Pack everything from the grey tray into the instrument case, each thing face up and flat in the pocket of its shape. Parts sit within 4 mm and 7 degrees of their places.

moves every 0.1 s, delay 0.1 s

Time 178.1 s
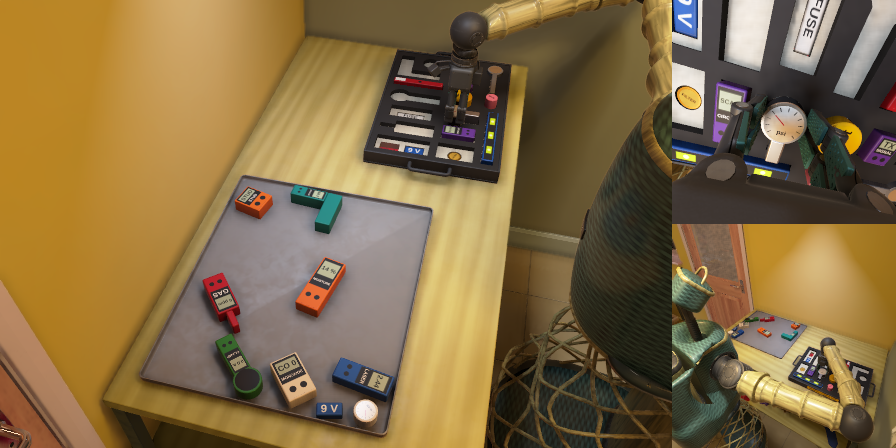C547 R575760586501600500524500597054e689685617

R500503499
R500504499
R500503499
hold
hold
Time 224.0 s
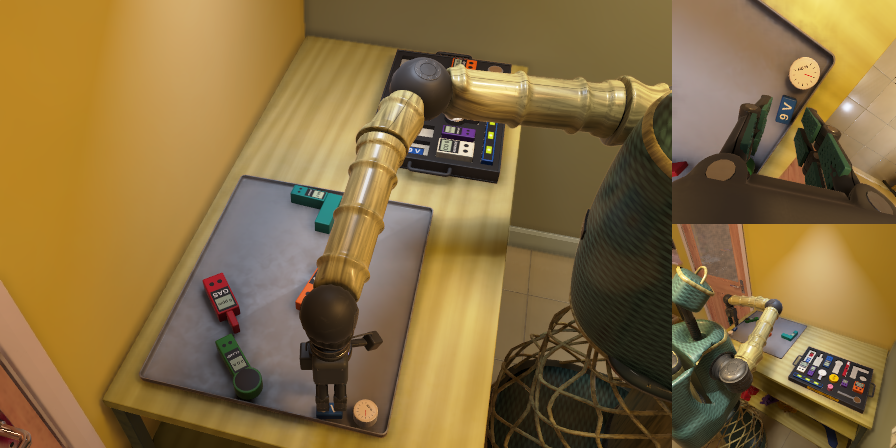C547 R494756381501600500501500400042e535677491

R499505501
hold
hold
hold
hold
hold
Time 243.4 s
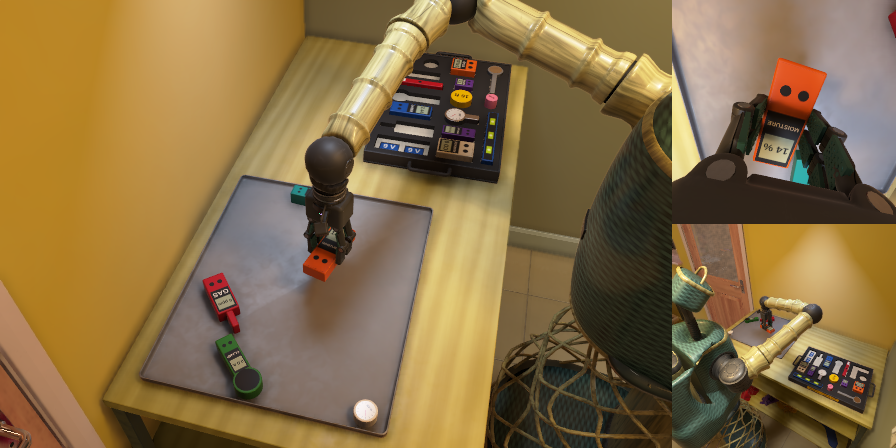C547 R494749462500600500413500549052e558664557

R520492542500517499500
R520495543500518499500e531496535
R521497545500519499500e532498534
R521498545500519500500e534497533
R520499544501518500500e534497531
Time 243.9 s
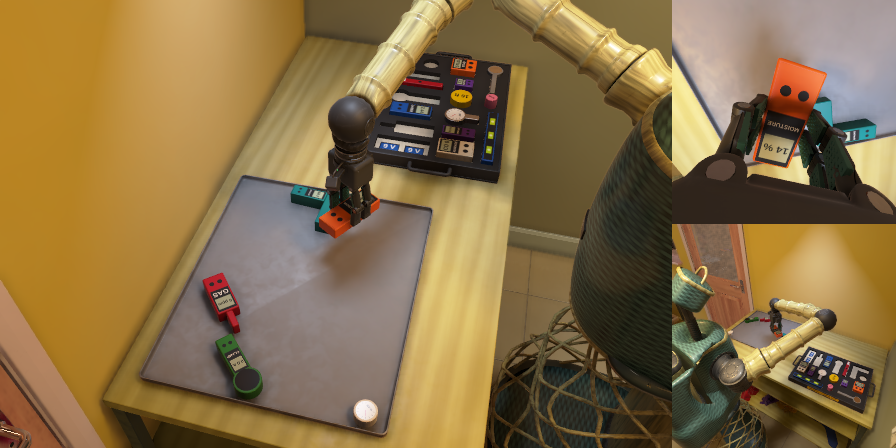C547 R505745486501600499434501575052e574660577

R520500543501518499500
R520500543500519499500
R520499544500519500500
R520499544501518500500
R520499543501518499500e538503524
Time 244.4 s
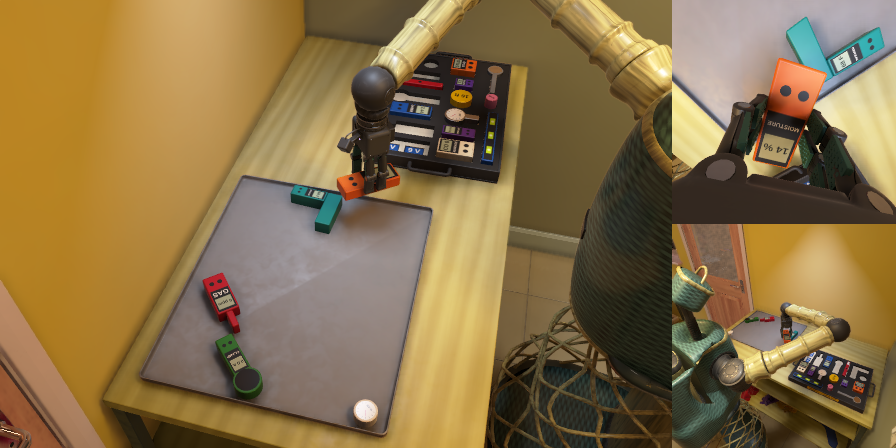C547 R516745510500600499464501593052e594659593

R520500543501518499500
R520500544500518500500
R520499544500519500500
R521501543500519499500
R520502543501518499500e539508516
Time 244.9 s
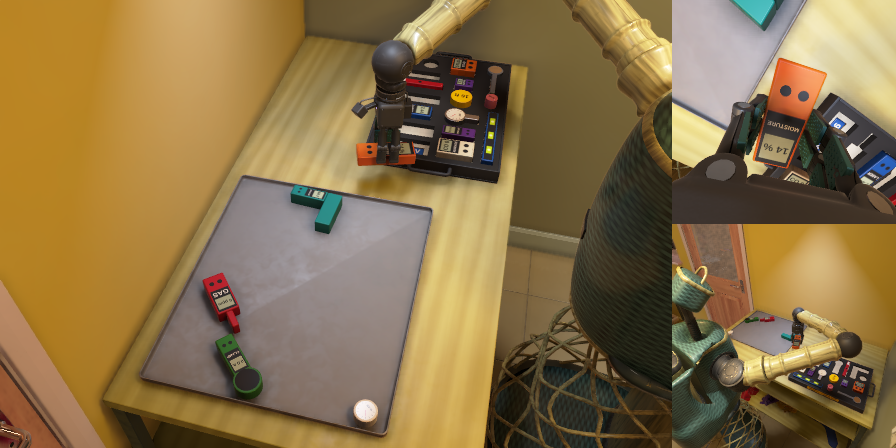C547 R526746534500600499498501600052e616661605

R519504542501516500500e537511514
R518506540501514500500
R517509535501510500500
R514512528500505500500
R509514520
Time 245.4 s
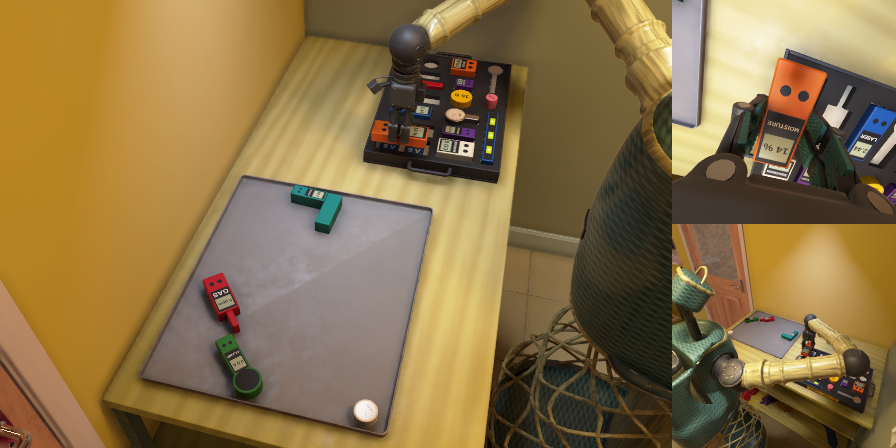C547 R536750555500600499523500597052e637666613

R505516512
R502514505501500499500
R500509500
R500505499
hold
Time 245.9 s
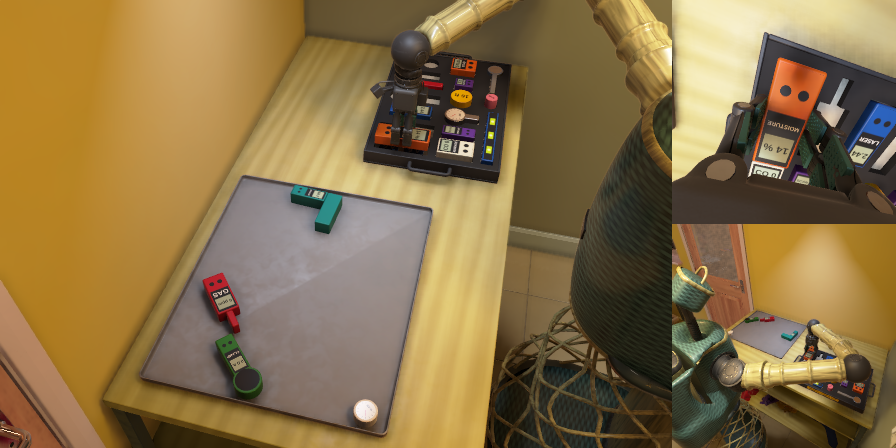C547 R538757560501600500523500597052e640669615

R500499499
hold
hold
hold
R500500500
R500502499
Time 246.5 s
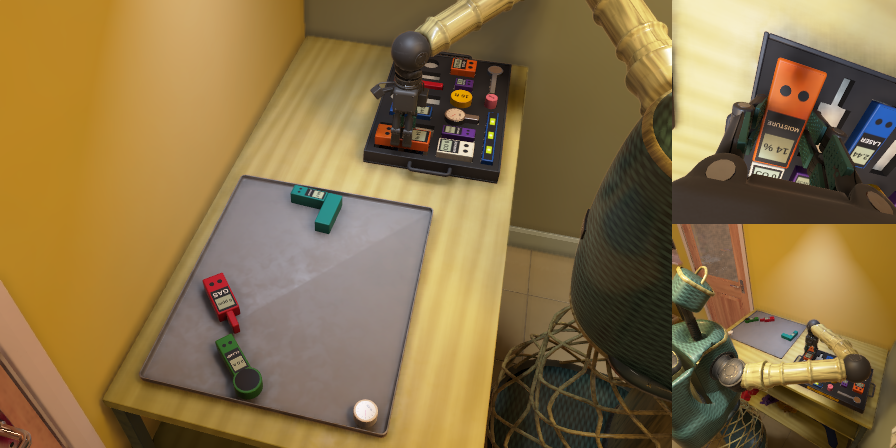C547 R538757559501600500523500597052e640669615

R500503499500501501500
R500504499
R501504499
R500504499
R500504499
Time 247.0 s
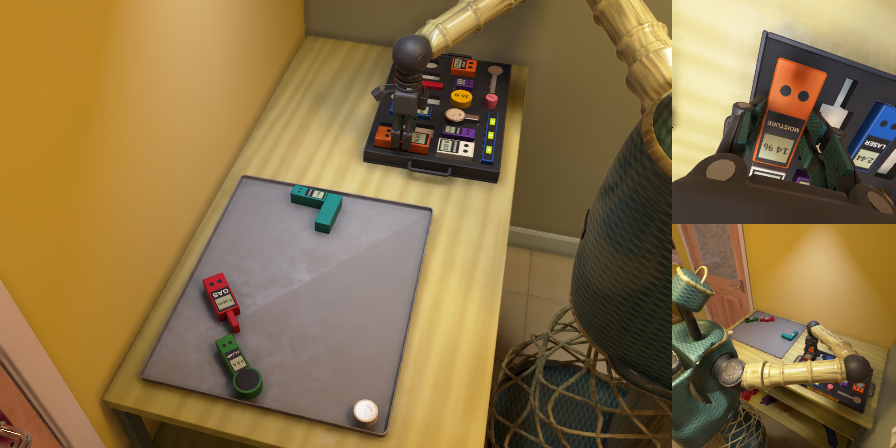C547 R538759559500600500524500597052e640670615

R500504500
R500504500
R500503499
R500503499
hold
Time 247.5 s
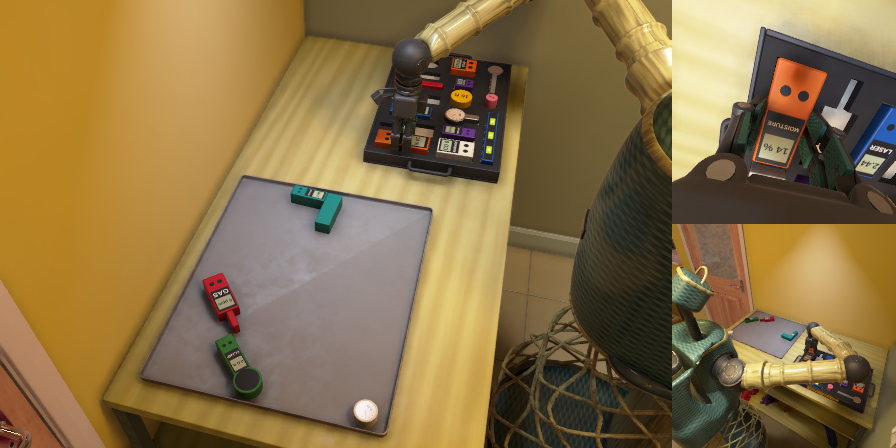C547 R538761559500600500524500597052e640671615

hold
hold
R500500499500500500510
R500500499500500500506
hold
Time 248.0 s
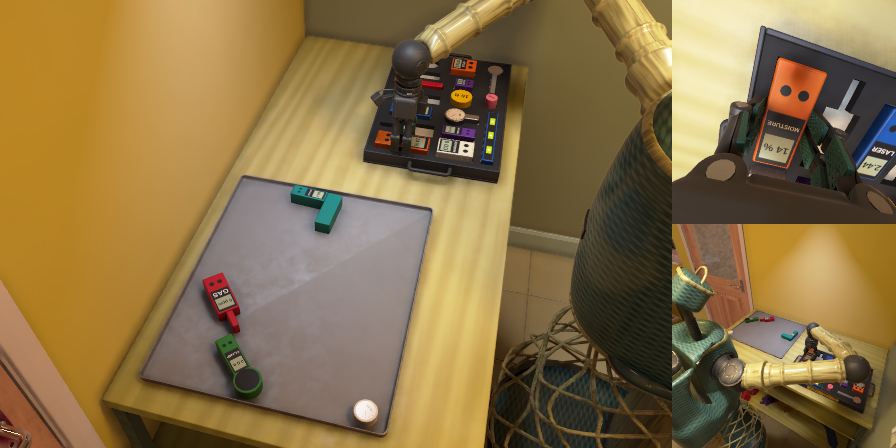C547 R538762559500600500524500597062e640671615

hold
R500496500
R500490500e504500501
R499482492e499497499
R497476480
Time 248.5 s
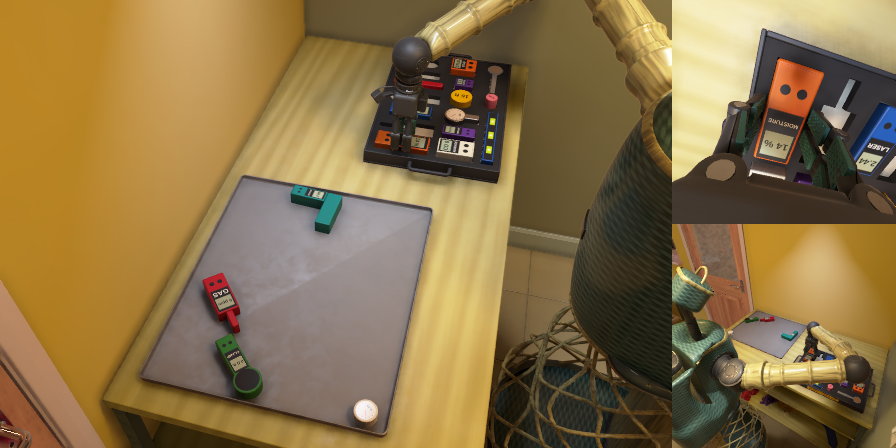C547 R538759559500600500524500597058e640671615

R494475466500498500503
R492482454500497500500
R491491448500496500500
R491495446500495499500e459490486
R491497446500494499500
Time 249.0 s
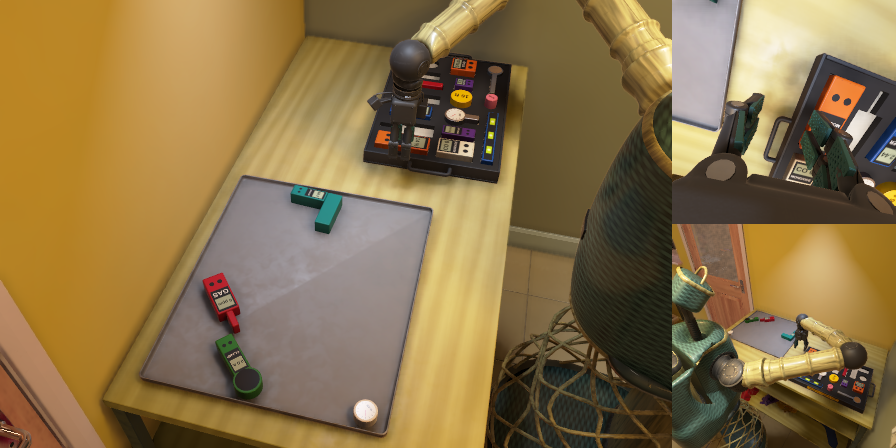C547 R535750538500600500519500598061e629664611

R491499445499493500500
R491499445499493501500
R492500445499494500500
R492500446500494500500e457495475
R491500446500493500500e457497473
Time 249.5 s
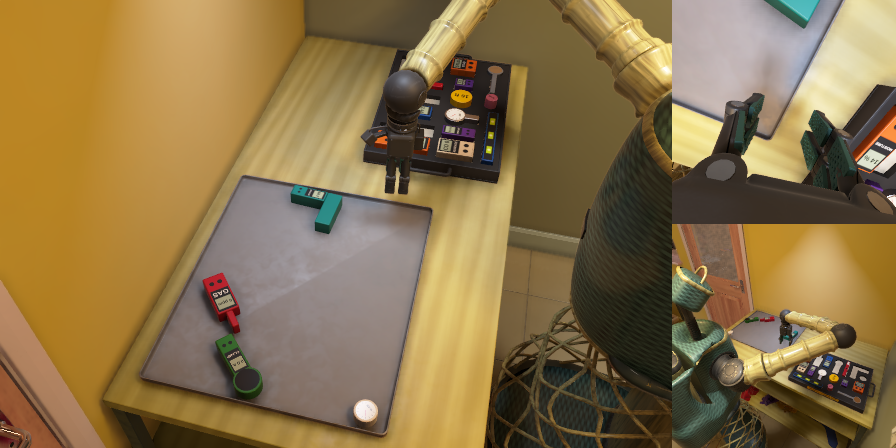C547 R530750508501600500508500600061e605658599

R491500446499493500500e458496471
R491499446499494500500e459496469
R491499445499494501500e459497465
R491500446500494501500e461498465
R491500446500493500500
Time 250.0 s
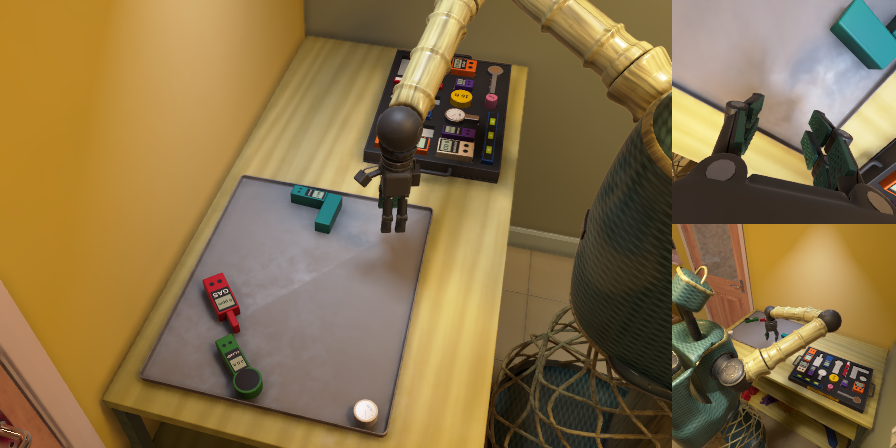C547 R526749479500600500495500600061e582656582

R491501446499493500500
R491500446499494500500
R492499447500494500500
R491499447500494501500e470502458
R491500446499494501500
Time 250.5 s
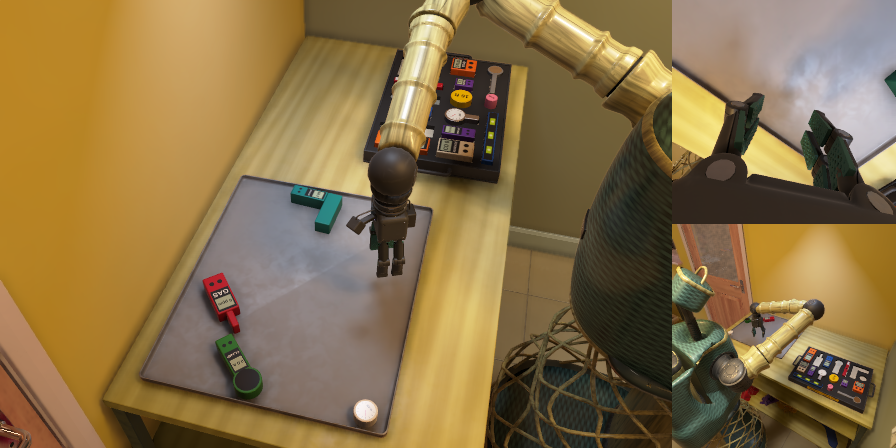C547 R521750450501600501483500599061e562655559

R492500446499493500500
R492500446499493500500
R491500446500494501500
R491500446500494501500
R492500447499494500500e482509454
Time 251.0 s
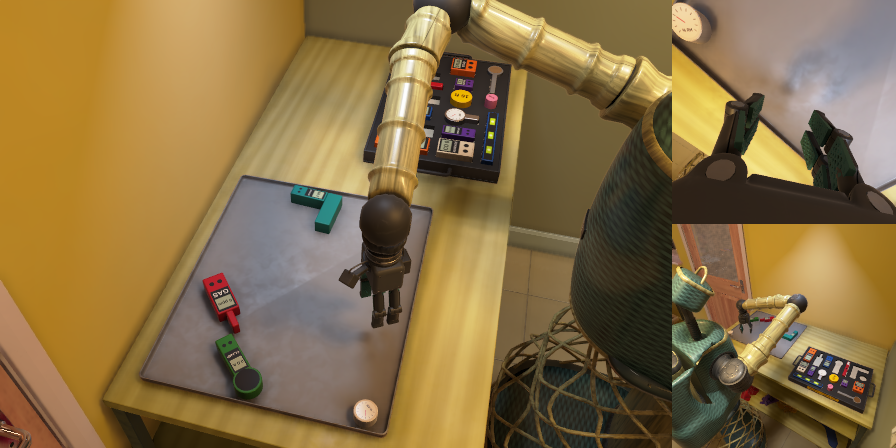C547 R516750420500600501471500596061e548656534

R492501447499494500500e484511454
R491503447499494501500e486510452
R491505447500494501500e488510451
R492507451500495501500
R493509458499497501500
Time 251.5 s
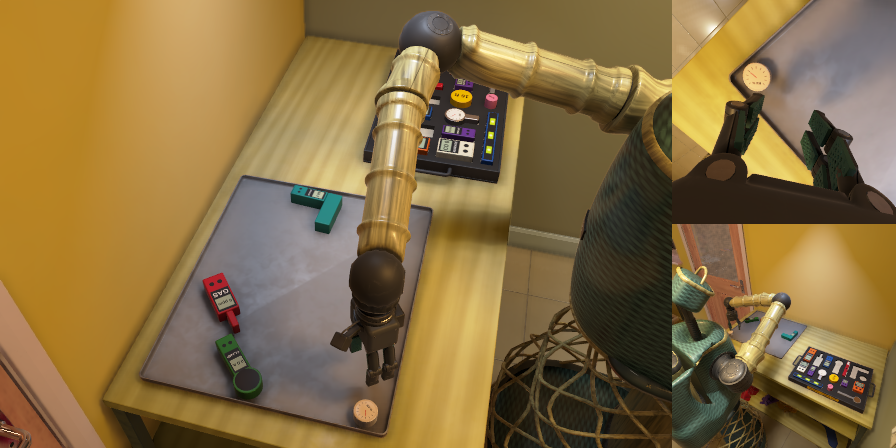C547 R512751392501600500461500592061e539661507

R495512468499498501500
R496514478
R498514487
R499511495
R499507500
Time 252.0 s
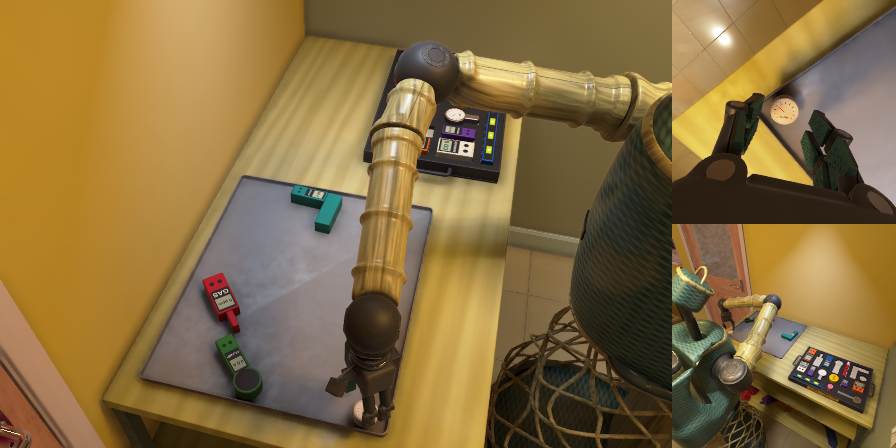C547 R510758378500600500458500591061e537667491

hold
hold
hold
R501504500
R501508500
R501511500500500499500
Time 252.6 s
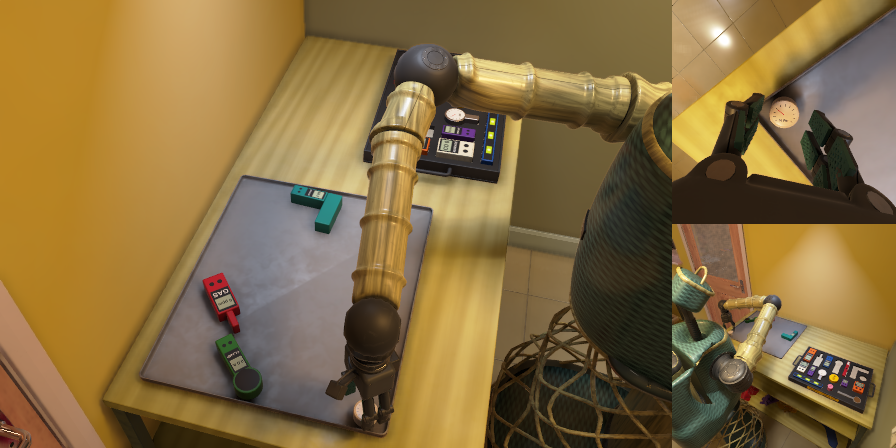C547 R510760378500600500459500591061e537668491

R501512501
R500512501
R500510500
R500507500
R500503500500500500478
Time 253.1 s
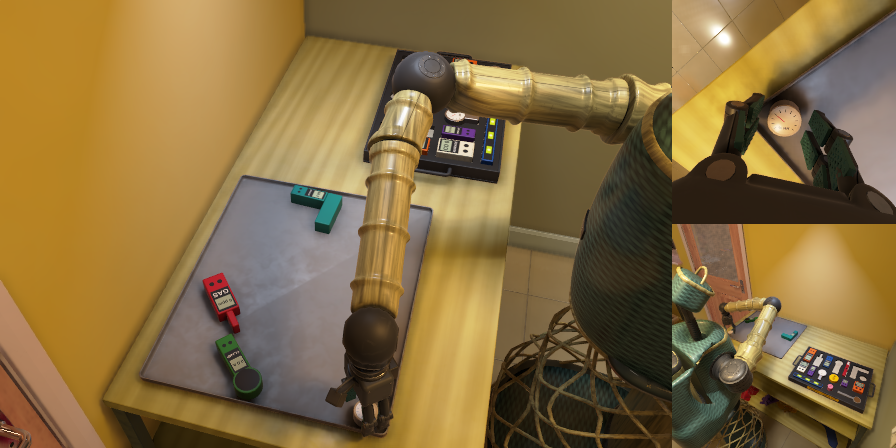C547 R510766378501600500459501591061e536672490

hold
R500500500
hold
R500499500
R500492500500500500495
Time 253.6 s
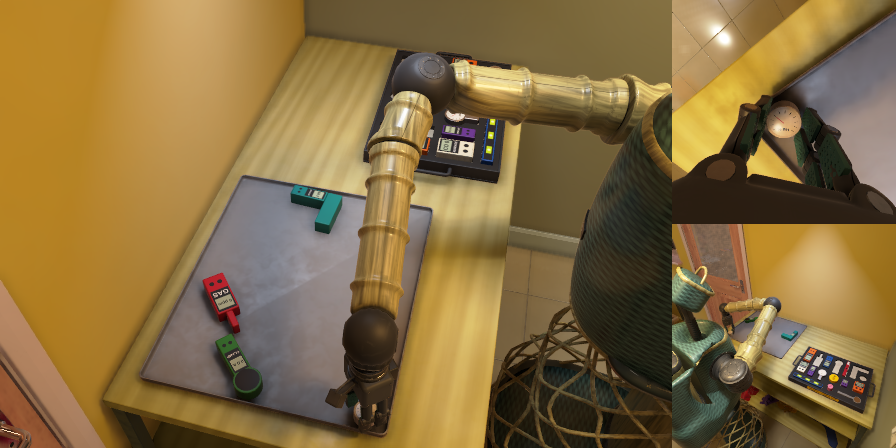C547 R510767378501600500459501591042e536672490

R501482501
R503468509
R504459519
R507462534
R510472548500500500500
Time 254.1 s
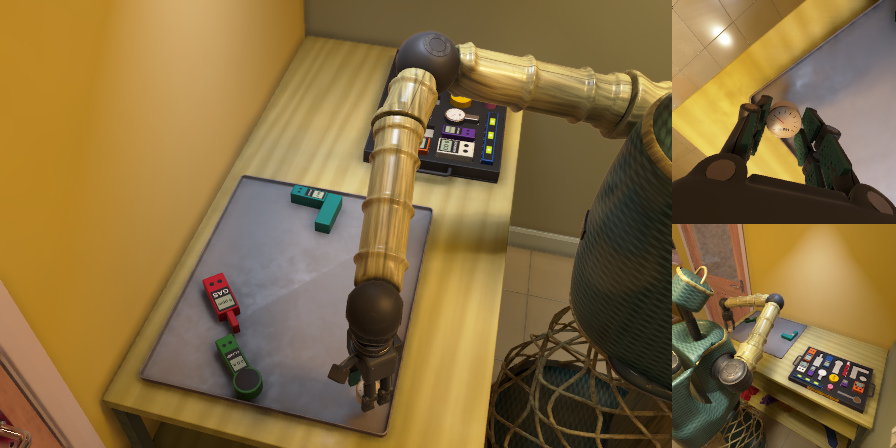C547 R511752384500600499459501591041e537665496

R512483556
R513490558
R513495559
R512498560e518497556
R512500560e520500556
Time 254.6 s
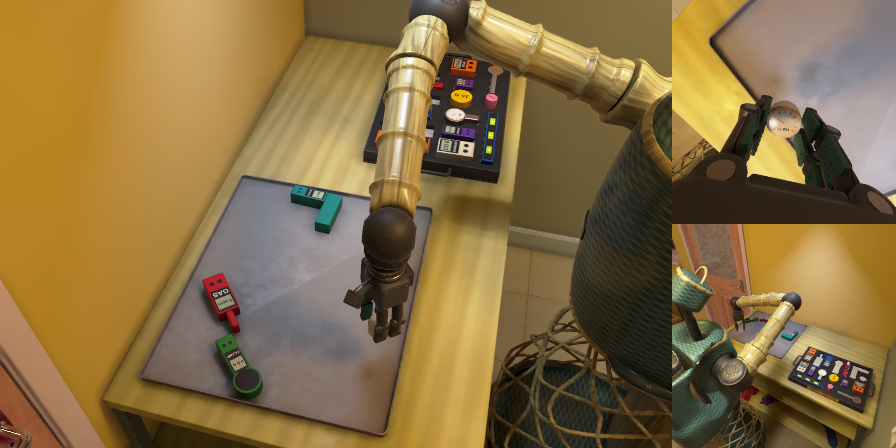C547 R517745414500600499459501591041e545656524

R513501560
R513501560
R513500560
R513500560e533501552
R512501560e535503550
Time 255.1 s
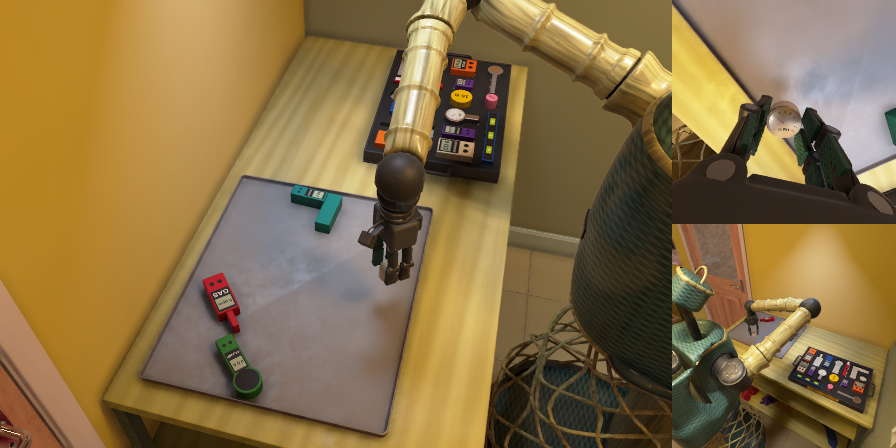C547 R524745446500600499459501591041e558655554

R512501560e538503549
R513500560e541503547
R513500560e543504544
R512501560e545505542
R512501560e548506541
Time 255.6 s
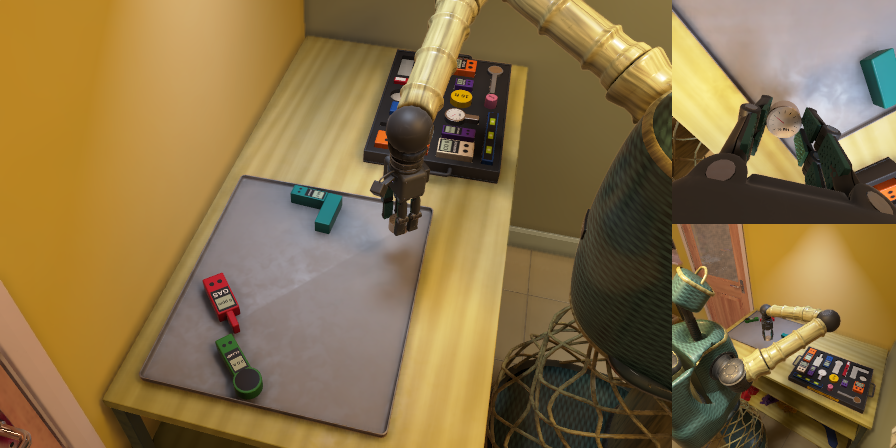C547 R530745479500600499459501591041e580657581

R512500559e549507537
R513500559e551508535
R513500559e552509532
R512500560e553510529
R512500559e552511525
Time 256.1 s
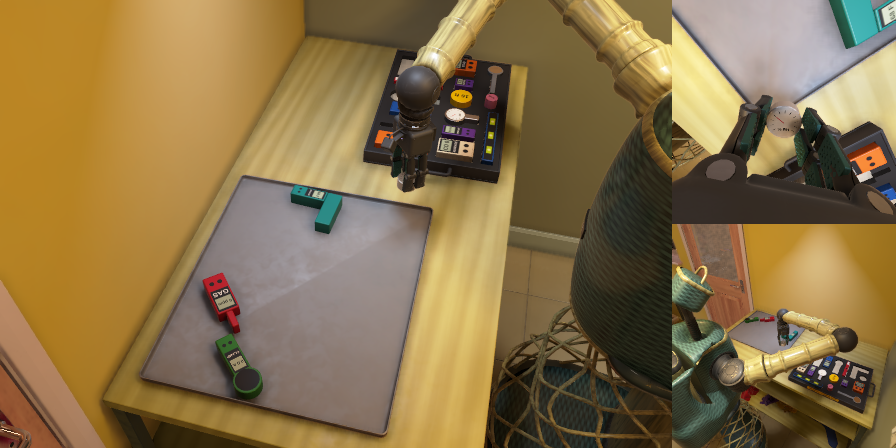C547 R537745511500600499458501591041e607661602

R513500559e553510522
R513500559e552511519
R512500559501500500500e550513516
R512500560e548514513
R512500560
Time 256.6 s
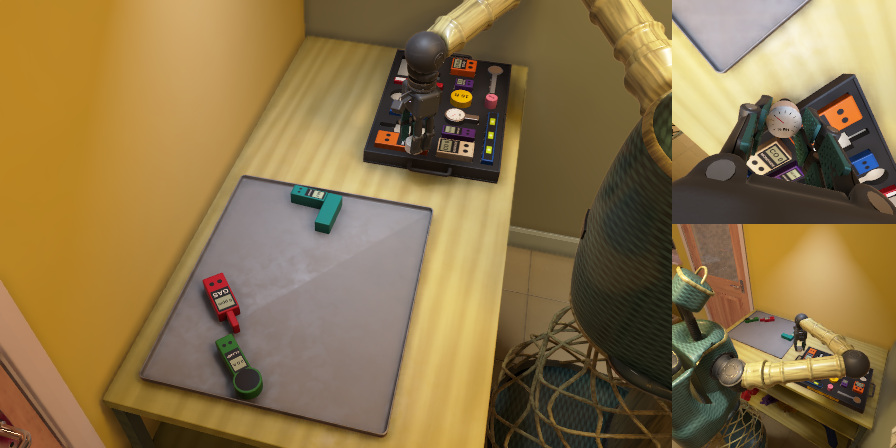C547 R544745543500600499458501591041e636668614

R512500559
R512499559
R512499559
R512500559
R512500559e533514502
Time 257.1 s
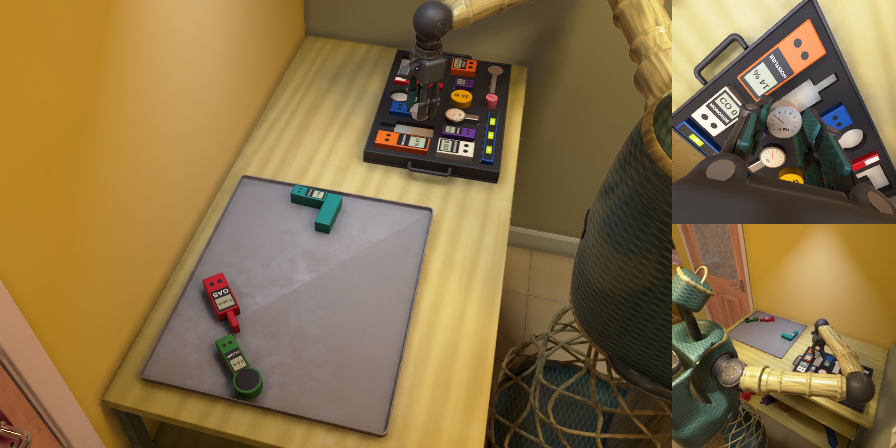C547 R550745575500600499458501591041e660674618

R512499559
R512500559
R512499559
R512499559
R512500559
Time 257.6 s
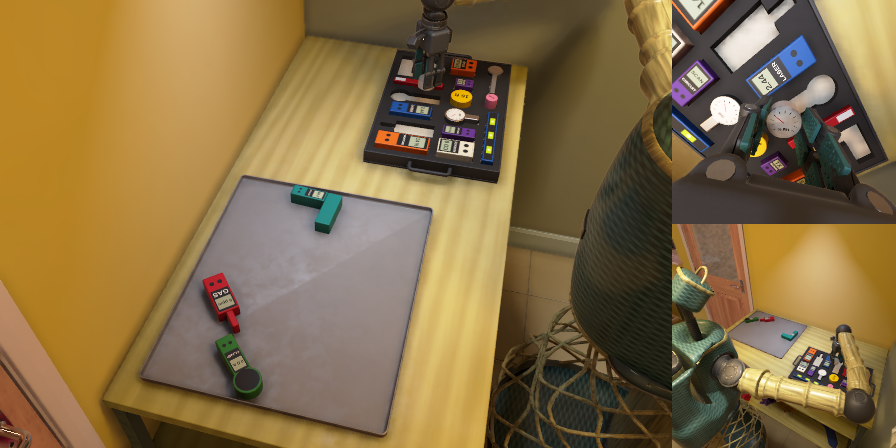C547 R557745607500600498458501591041e676680618

R512501559
R511502559
R511504558
R510508553
R509512545
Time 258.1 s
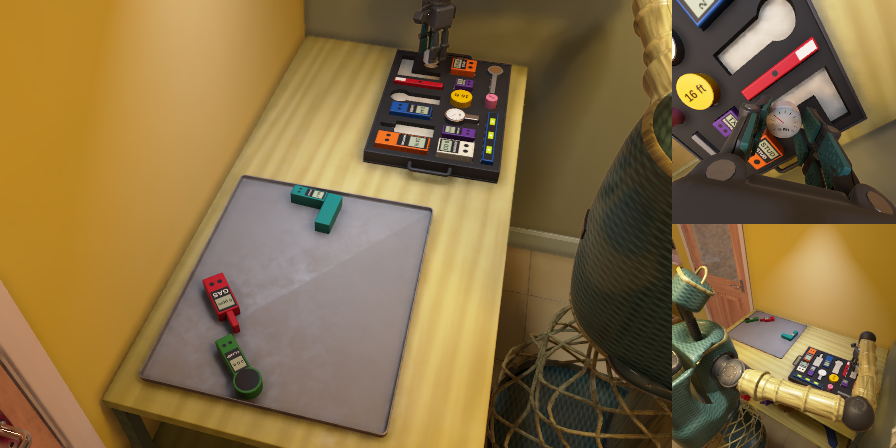C547 R563747639500600498458502591041e681683618

R506517532
R503519520e497507501
R500516509
R500510501
R499503498
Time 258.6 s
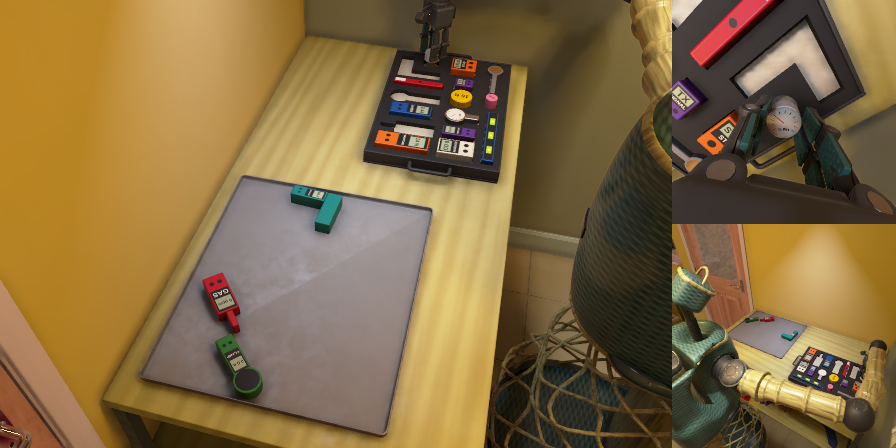C547 R566756652500600499458501591041e681685618

R499500497
hold
hold
R499498497
hold
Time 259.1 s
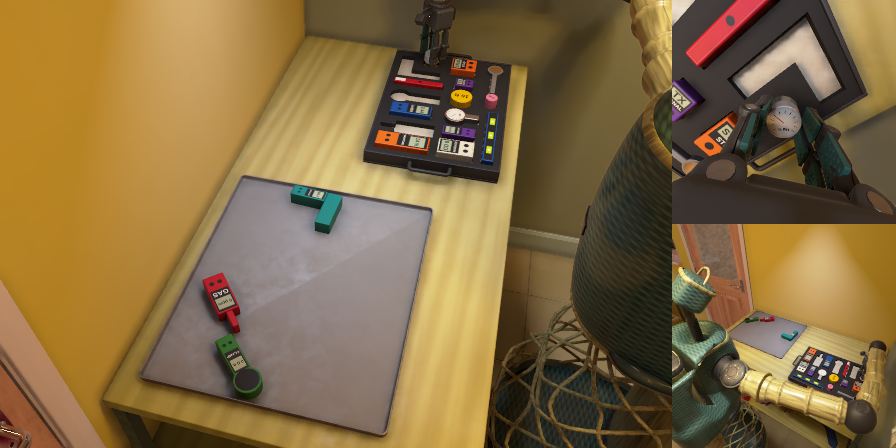C547 R566757652500600499458501591041e681685618

R499499497
R499499497
hold
hold
hold
